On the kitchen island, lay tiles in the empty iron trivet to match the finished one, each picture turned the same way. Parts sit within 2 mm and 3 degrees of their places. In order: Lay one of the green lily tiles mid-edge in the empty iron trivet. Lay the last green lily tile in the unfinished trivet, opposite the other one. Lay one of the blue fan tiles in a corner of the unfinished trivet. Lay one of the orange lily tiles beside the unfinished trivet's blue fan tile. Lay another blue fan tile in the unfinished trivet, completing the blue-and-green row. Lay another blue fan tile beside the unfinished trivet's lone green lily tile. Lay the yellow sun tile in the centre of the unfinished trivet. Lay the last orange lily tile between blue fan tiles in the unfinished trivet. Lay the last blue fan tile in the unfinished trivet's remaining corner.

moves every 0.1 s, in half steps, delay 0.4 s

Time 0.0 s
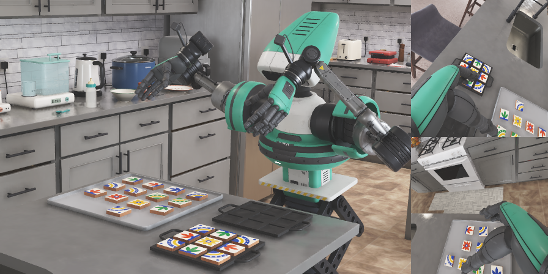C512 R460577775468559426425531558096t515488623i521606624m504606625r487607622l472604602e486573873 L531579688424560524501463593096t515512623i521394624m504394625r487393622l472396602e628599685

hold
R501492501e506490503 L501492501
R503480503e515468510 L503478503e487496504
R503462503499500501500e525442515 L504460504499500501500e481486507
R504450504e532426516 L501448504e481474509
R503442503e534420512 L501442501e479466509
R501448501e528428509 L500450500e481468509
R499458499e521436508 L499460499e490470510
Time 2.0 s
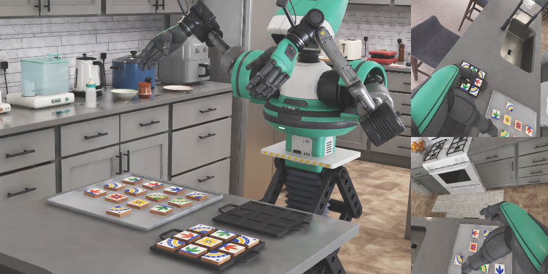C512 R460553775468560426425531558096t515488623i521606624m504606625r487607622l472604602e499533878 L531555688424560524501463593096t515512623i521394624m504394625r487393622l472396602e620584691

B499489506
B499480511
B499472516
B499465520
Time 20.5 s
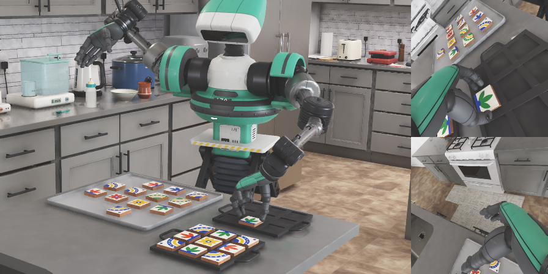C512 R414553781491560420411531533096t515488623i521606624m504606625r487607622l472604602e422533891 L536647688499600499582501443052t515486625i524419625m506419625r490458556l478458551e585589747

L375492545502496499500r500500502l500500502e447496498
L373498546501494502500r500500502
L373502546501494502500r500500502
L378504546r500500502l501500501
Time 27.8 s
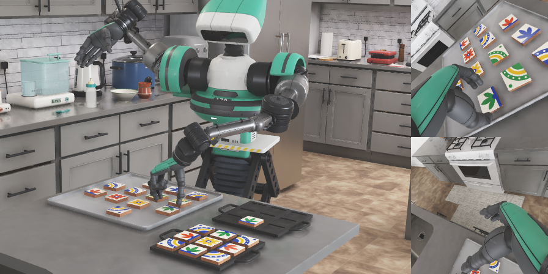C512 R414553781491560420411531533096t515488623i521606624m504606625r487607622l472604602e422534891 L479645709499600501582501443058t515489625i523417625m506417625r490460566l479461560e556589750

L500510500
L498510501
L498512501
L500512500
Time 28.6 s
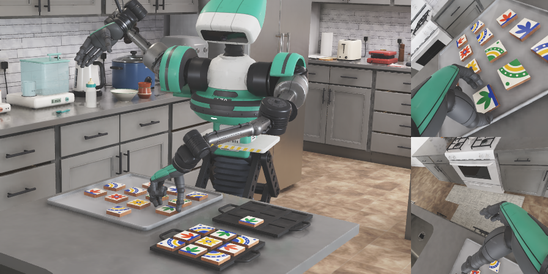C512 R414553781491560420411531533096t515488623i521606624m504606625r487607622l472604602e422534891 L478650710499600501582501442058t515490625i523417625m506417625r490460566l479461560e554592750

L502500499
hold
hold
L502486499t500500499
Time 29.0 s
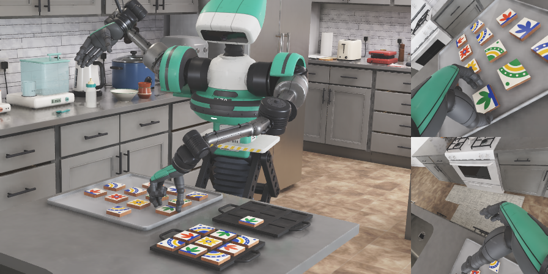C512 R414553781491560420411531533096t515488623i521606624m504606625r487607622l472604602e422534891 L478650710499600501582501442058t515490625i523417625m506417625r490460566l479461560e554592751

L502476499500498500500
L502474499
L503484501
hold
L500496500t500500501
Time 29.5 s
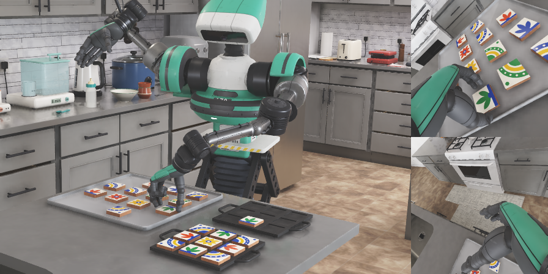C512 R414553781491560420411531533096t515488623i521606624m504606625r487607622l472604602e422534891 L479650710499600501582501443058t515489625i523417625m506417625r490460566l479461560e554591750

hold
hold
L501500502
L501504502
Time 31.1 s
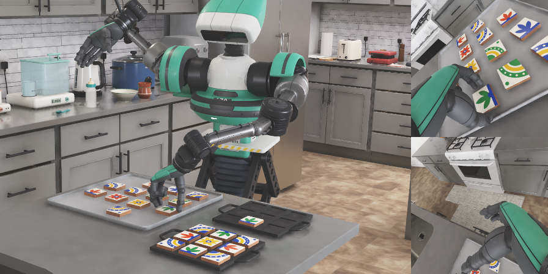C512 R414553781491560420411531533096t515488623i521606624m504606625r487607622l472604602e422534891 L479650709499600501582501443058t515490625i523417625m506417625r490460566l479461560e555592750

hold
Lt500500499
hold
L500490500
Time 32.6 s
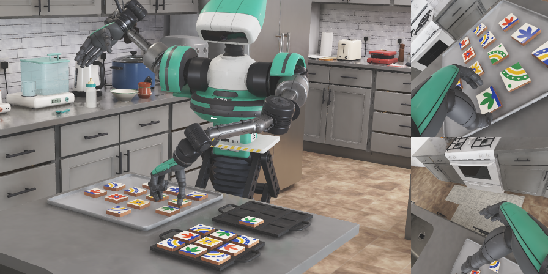C512 R414553781491560420411531533096t515488623i521606624m504606625r487607622l472604602e422534891 L479646709499600501582501443058t515490624i523417625m506417625r490460566l479461560e556591750

L500512500
L500512500
L500512500
L500510500
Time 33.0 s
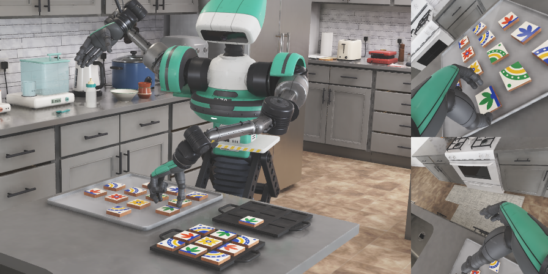C512 R414553781491560420411531533096t515488623i521606624m504606625r487607622l472604602e422534891 L479647709499600501582501443058t515490624i523417625m506417625r490460566l479461560e556591750

L500510500
L500508500
L500500500t500500501
hold
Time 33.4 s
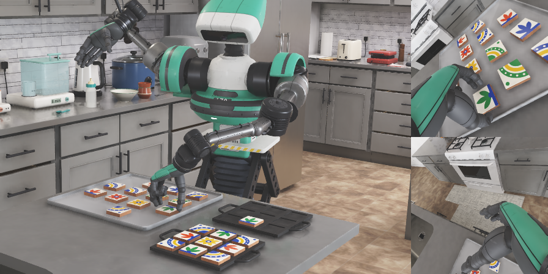C512 R414553781491560420411531533096t515488623i521606624m504606625r487607622l472604602e422534891 L479650709499600501582501443058t515490624i523417625m506417625r490460566l479461560e555592750

Lt500499501
L502500499
hold
hold
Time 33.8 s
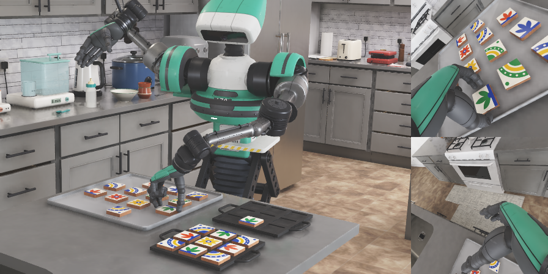C512 R414553781491559420411531533096t515488623i521606624m504606625r487607622l472604602e422534891 L479651710499600500582501443058t515490624i523417625m506417625r490460566l479461560e554592751

L502488499t499500500
L502476499
L500474500
L501484502
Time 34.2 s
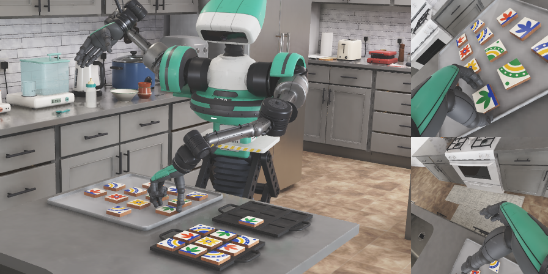C512 R414553781491560420411531533096t515488623i521606624m504606625r487607622l472604602e422534891 L479650709499600500582501443058t515489625i523417625m506417625r490460566l479461560e555592751

L501492502
hold
L500498500
hold
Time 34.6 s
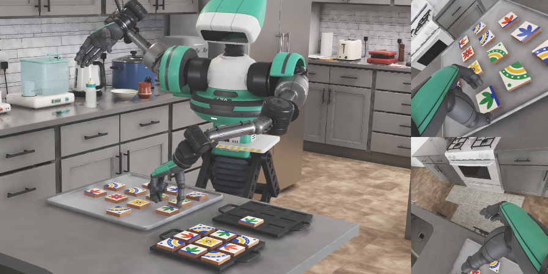C512 R414553781491560420411531533096t515488623i521606624m504606625r487607622l472604602e422534891 L479647709499600501582501443058t515489625i523417625m506417625r490460566l479461560e556591750

L500500500
L500504500
L500510500
L500512500
L500512500
L500510500
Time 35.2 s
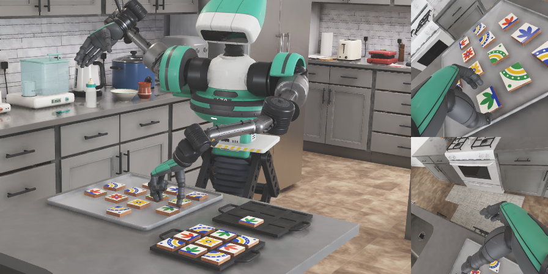C512 R414553781491560420411531533096t515488623i521606624m504606625r487607622l472604602e422534891 L479646709499600501582501443057t515489625i523417625m506417625r490460566l479461560e556591750

L498512501
L498512501
L500510500
L500508500
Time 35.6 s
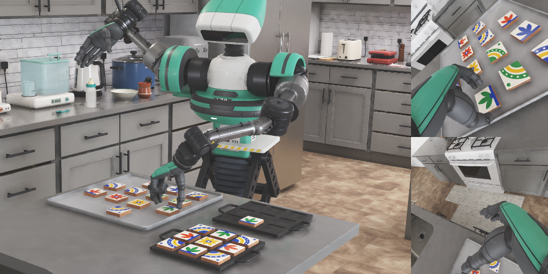C512 R414553781491560420411531533096t515488623i521606624m504606625r487607622l472604602e422534891 L479648709499600501582501443057t515489625i523417625m506417625r490460566l479461560e556592750

L500500500t500500499
hold
Lt501500500
hold
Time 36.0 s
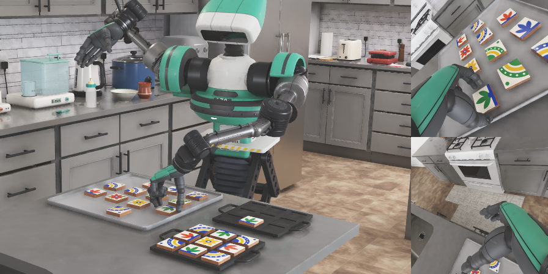C512 R414553781491560420411531533096t515488623i521606624m504606625r487607622l472604602e422534891 L479650709499600501582501443058t515489625i523417625m506417625r490460566l479461560e555593751

hold
hold
L502498499
L502486499
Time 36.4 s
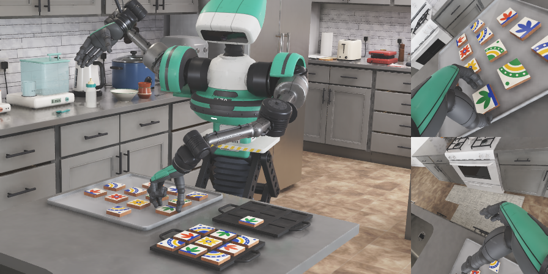C512 R414553781491560420411531533096t515488623i521606624m504606625r487607622l472604602e422534891 L479651709499600501582501443058t515489624i523417625m506417625r490460566l479461560e554593751

L502474499
L501474502
L501484502
L501494502
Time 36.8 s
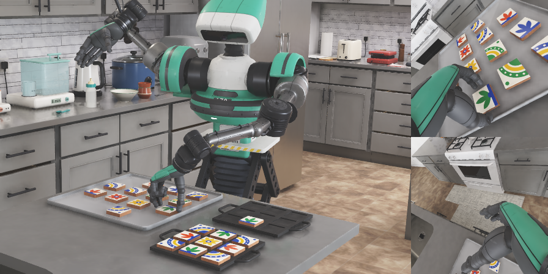C512 R414553781491560420411531533096t515488623i521606624m504606625r487607622l472604602e422534891 L479650709499600501582501443058t515490624i523417625m506417625r490460566l479461560e555593751

hold
hold
L500500500
hold
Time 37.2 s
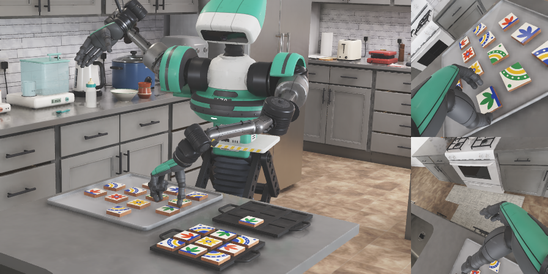C512 R414553781491560420411531533096t515488623i521606624m504606625r487607622l472604602e422534891 L479646709499600501582501443058t515490624i523417625m506417625r490460566l479461560e556591750

L500498500
hold
L500496500500496500500
L501496502500490500500
L500496500500478500500
L498498501500466500500
L500498500500454500500
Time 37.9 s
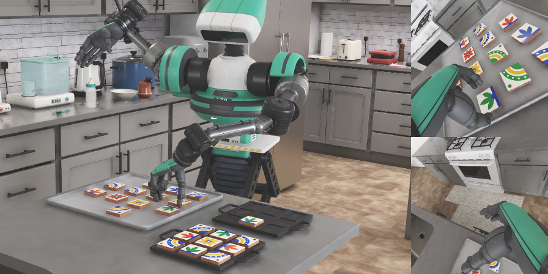C512 R414553781491560420411531533096t515488623i521606624m504606625r487607622l472604602e422534891 L479646709499600501582501443058t515490624i523417625m506417625r490460566l479461560e556591750

L499498503500448500500
L499498503501446502500e562498493
L499498503499444503500
L499500503500444500500
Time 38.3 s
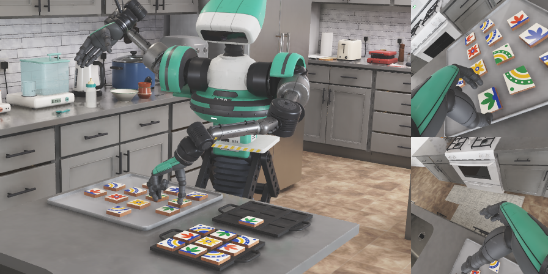C512 R414553781491560420411531533096t515488623i521606624m504606625r487607622l472604602e422534891 L479645709499600501590501456058t515490624i523417625m506417625r490460566l479461560e562593749

L497500504500444500500
L498500501500444500500
L498500501500444500500
L498500501500444500500
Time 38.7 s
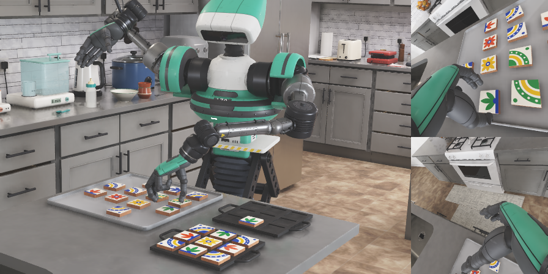C512 R414553781491560420411531533096t515488623i521606624m504606625r487607622l472604602e422534891 L479645709499600500600501493058t515490624i523417625m506417625r490460566l479461560e575593747

L498498501501444502500
L498498501501442502500
L498500501500444500500
L498502501500450500500e481496498
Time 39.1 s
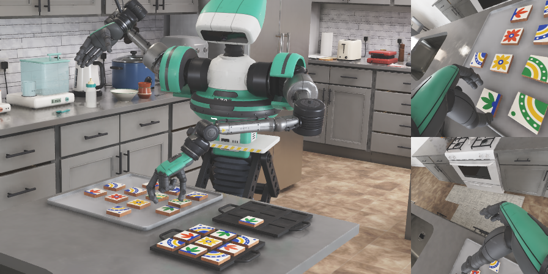C512 R414553781491560420411531533096t515488623i521606624m504606625r487607622l472604602e422534891 L478645710499600499595501532058t515490624i523417625m506417625r490460566l479461560e580591747

L498504501500458500500
L499502498500470500500
L498504501500482500500
L500502500500490500500
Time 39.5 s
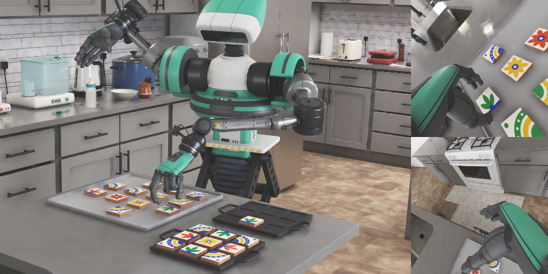C512 R414553781491560420411531533096t515488623i521606624m504606625r487607622l472604602e422534891 L478645710499600499575501566058t515490624i523417625m506417625r490460566l479461560e579591747

hold
hold
hold
L500502500
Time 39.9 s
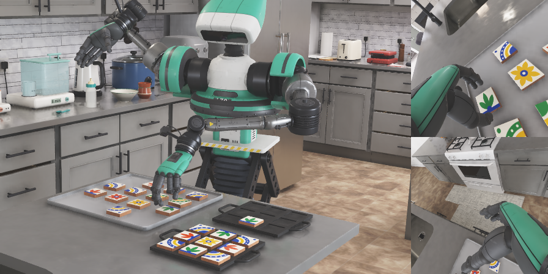C512 R414553781491560420411531533096t515488623i521606624m504606625r487607622l472604602e422534891 L477646710499600499558501581058t515490624i523417625m506417625r490460566l479461560e576591747

L500506500
L502510499
L502512499
L503512496
L501512497499498498500
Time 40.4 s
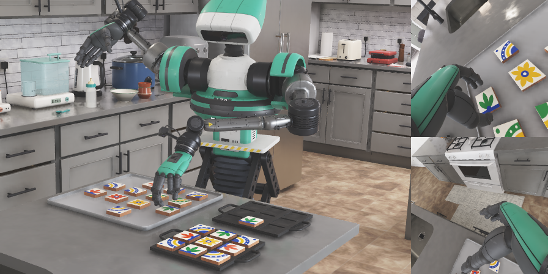C512 R414553781491560420411531533096t515488623i521606624m504606625r487607622l472604602e422534891 L478646710499600499557501582058t515490624i523417625m506417625r490460566l479461560e576591747

L502512499
L501512502500500500500
L501512502
L500508500
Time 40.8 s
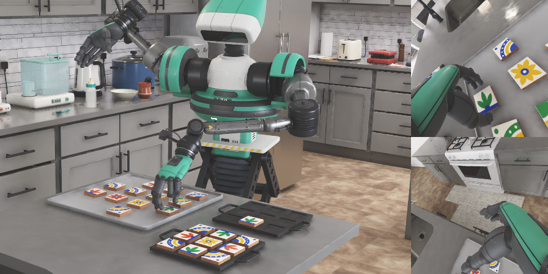C512 R414553781491560420411531533096t515488623i521606624m504606625r487607622l472604602e422534891 L478649709499600499557501582058t515490624i523417625m506417625r490460566l479461560e576592747

L500504500
L500502500
hold
hold
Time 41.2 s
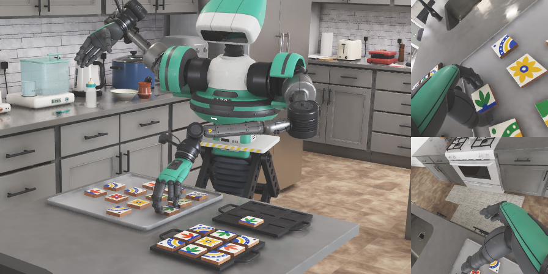C512 R414553781491560420411531533096t515488623i521606624m504606625r487607622l472604602e422534891 L478651710500600499556501583058t515490624i523417625m506417625r490460566l479461560e576593747

hold
Lt500495500i500505500m500505500
Lt500489500i500511500m500511500
Lt500488500i500512500m500512500
Lt500497500i501500500m500503500
Lt500496499i500499499m500499499l500500499
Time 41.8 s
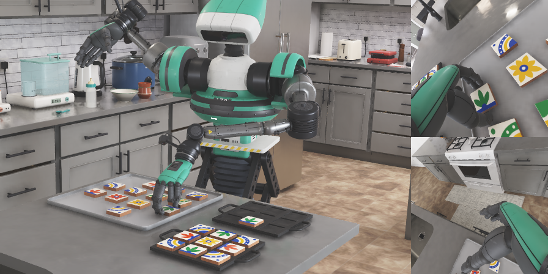C512 R414553781491560420411531533096t515488623i521606624m504606625r487607622l472604602e422534891 L478652710500600499556501583058t515490624i523417625m506417625r490460566l479461560e576593747

Lt501490498i500501499m500500499r500500497l501500497
Lt501489498i499505499m500503499
Lm500505499r500500497l501499497
L498494501t500490499i499508500m500508499r500500497l501500497
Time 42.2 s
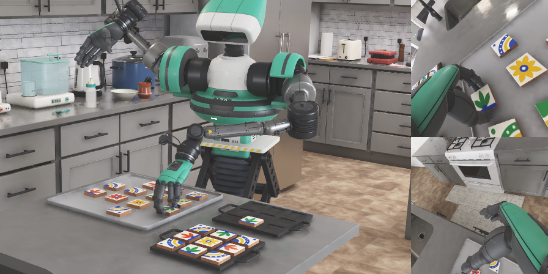C512 R414553781491560420411531533096t515488623i521606624m504606625r487607622l472604602e422534891 L478652710500600499556501583047t515486625i524424626m506424626r490460566l479461560e576593747

L500484500l500500498
L504472500i500507499m500507499r500500497l500500498
L518466500t500488499m500505499r500500497l500500498
L539466502
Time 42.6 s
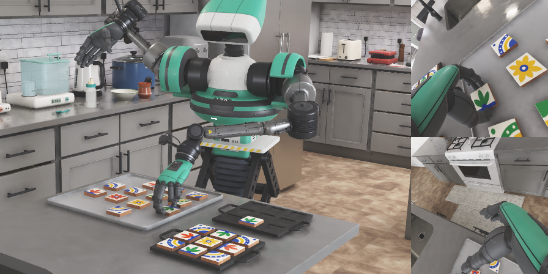C512 R414553781491560420411531533096t515488623i521606624m504606625r487607622l472604602e422534891 L478652710500600499556501583046t516483624i524422625m506422625r490460563l479461557e576593747

L565468505r500499498l500499498e565480501
L593474507e591478508
L614480507e610480518
L625490508t501488498r499499499l500499499e618484530
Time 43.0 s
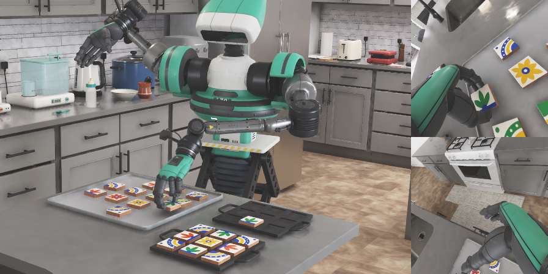C512 R414553781491560420411531533096t515488623i521606624m504606625r487607622l472604602e422534891 L479647710500600499556501583046t515485624i524424625m506424625r490460559l479461554e578592747

L630496508
L630500508
L628500509r500499499l500499499
L628502509
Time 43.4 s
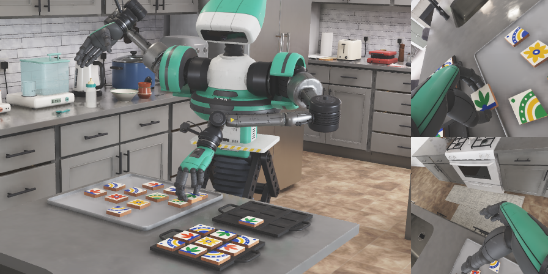C512 R414553781491560420411531533096t515488623i521606624m504606625r487607622l472604602e422533891 L497642711499600498556502583046t515484625i524424625m506424625r490459558l479460552e595588748

L628504509
L621510508
L605514508
L579518505
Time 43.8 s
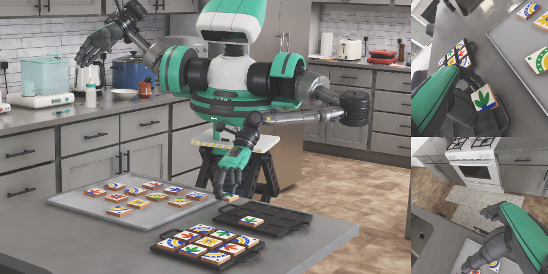C512 R414553781491560420411531533096t515488623i521606624m504606625r487607622l472604602e422534891 L523641712499600498556502583046t515484624i524424625m506423625r490458557l478459551e619585759

L553522502
L530520503502500499500
L513510500
hold
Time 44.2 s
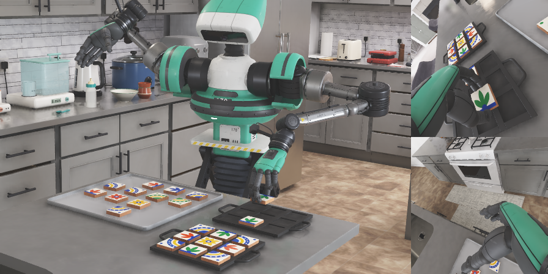C512 R414553781491559420411531533096t515488623i521606624m504606625r487607622l472604602e422534891 L548643714499600498556502583046t515484624i524424625m506423625r490458556l478458550e636580775

L500500500
hold
L498502501t502488498
L496506500
